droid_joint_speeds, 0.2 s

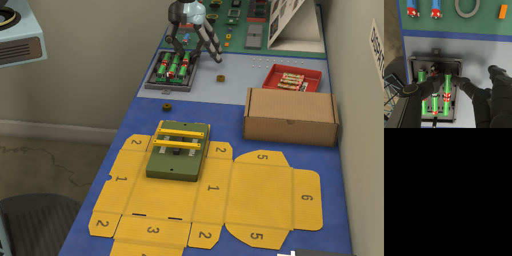R joints -1 39 3 118 -2 22 38, 629 42 866, 2 2 -100, 84 -55 0, 10, tips 0 -18 175, 30 99 175, 0 15 177, -30 103 174. Torso joints 552. Base. Camera 18 -1348 1610, 34 75 -57, 91 -41 0

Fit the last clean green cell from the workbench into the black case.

[0.00, 0.00, 0.00, 0.00, 0.00, 0.00, 0.00, 1.00, 0.000, -0.047, 0.024, 0.000, 0.000, 0.000, 0.000, 0.066, 0.040, 0.000, -0.010, 0.007, 0.000, 0.000, 0.000, 0.00]
